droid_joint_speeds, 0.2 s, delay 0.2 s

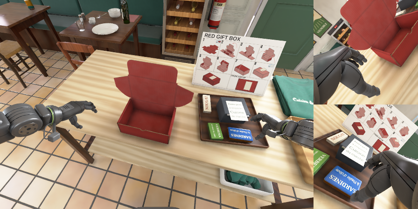R joints 9 93 -44 115 29 -25 78, 439 -412 885, 12 13 -98, 98 -17 10, 72, tips 13 -3 105, 18 81 106, 4 82 105, -10 82 102, -23 80 90. L joints 63 86 -87 123 63 -21 14, 453 272 941, 20 -13 -97, -80 55 -24, 66, tips 13 0 104, 17 -78 105, 4 -79 105, -10 -79 102, -23 -80 90. Torso joints 751. Base. Head 0 50. Camera 129 0 1417, 64 0 -77, 0 -100 0

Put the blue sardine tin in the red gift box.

[0.07, -0.36, -0.09, -0.45, 1.06, 0.12, -1.17, 0.22, -0.005, 0.002, -0.002, 0.000, -0.006, -0.005, -0.005, 0.002, 0.000, 0.000, 0.000, 0.000, 0.000, 0.000, 0.000, 0.00, 0.01, 0.00, 0.00, 0.01, 0.01, -0.01, 0.18, 0.000, 0.000, 0.000, 0.000, 0.000, 0.000, 0.000, 0.000, 0.000, 0.000, 0.000, 0.000, 0.000, 0.000, 0.000, 0.000, 0.000, 0.000, 0.00, 0.00, 0.00]
